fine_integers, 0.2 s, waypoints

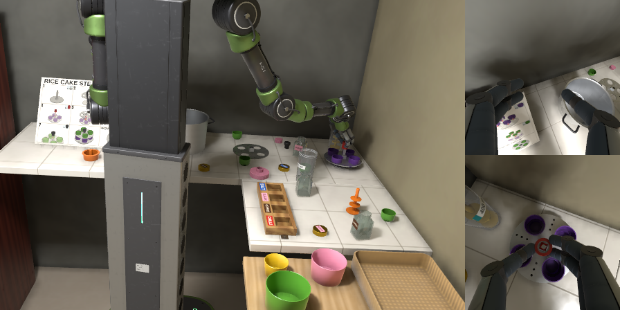R 527 -709 1004, 26 -41 -87, -81 -59 3, 19, tips 0 -18 145, 12 18 146, -12 17 146. L 486 219 1247, 73 -21 -65, -27 -96 0, 60, tips 0 39 145, 12 -38 147, -12 -38 146. Base. Camera -1318 -378 1708, 91 8 -41, 13 -99 8
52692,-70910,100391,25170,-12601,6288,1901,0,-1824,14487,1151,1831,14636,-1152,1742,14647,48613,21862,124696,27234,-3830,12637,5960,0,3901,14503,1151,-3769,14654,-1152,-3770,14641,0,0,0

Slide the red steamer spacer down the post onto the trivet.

52656,-70925,97437,25184,-12587,6260,423,0,-1087,14244,1152,1200,14448,-1151,1138,14457,48624,21870,124689,27252,-3791,12695,6007,0,3926,14505,1152,-3804,14657,-1152,-3805,14644,-28,6,-1
